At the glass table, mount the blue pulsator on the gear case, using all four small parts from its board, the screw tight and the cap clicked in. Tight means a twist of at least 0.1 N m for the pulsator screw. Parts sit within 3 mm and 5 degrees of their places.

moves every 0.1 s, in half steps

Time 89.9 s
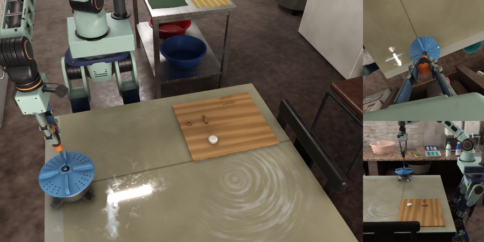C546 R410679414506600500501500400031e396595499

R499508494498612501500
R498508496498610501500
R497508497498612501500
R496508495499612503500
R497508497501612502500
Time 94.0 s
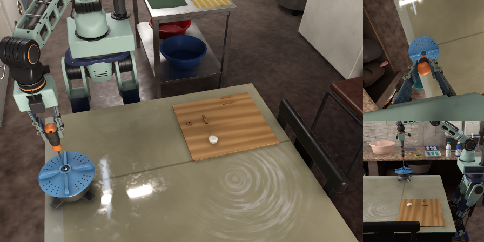C546 R409677414498600505593500536031e424598496

R497500499500390500500
R498498501500388500500
R500498500498390501500
R499498498498390501500e478478514
R497498499500396500500
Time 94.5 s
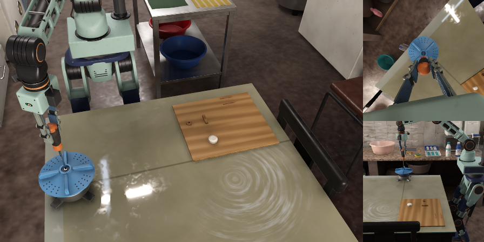C546 R409678413494600501517500599031e420594499

R497498499500434500500
hold
hold
R500500500500500500500
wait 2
R499500498
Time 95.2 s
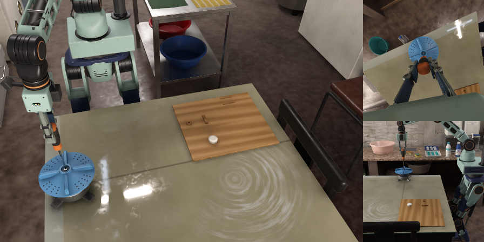C546 R409678413494600500487499599031e418592500

R497502497
R497510499
R500518500
R501516497500508500500
R501514497500526500500
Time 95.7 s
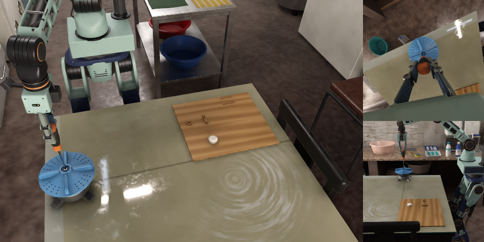C546 R409678413494600500490499599031e418593499

R502516499500564500500
R502516499500598500500
R502516499500614500500
R502516499500614500500
R502516499501588502500
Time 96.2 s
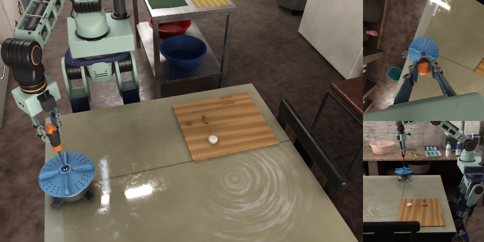C546 R409678413497600505567499574031e421597496

R503516497501554502500
R501516497499524503500
R500516500498508501500
R499516498
hold
